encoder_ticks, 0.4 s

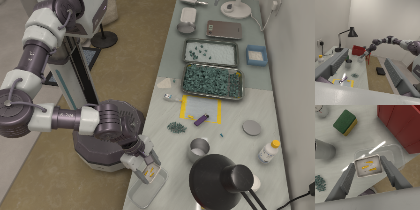R joints 20 84 -41 110 -49 -30 -55, 438 -517 102, 43 -18 -88, -38 -92 0, 69. L joints 74 44 -58 94 -39 48 -108, 526 33 458, -14 -99 -7, -99 13 5, 104. Torso joints 737. Camera 522 -817 898, -12 60 -79, 98 18 -1
2277,3009,1585,3299,1489,1711,1422,69,2888,2553,1385,3113,1606,2589,824,104,737

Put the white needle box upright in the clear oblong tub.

2256,3020,1576,3245,1531,1732,1415,66,2888,2553,1385,3113,1606,2590,824,104,737
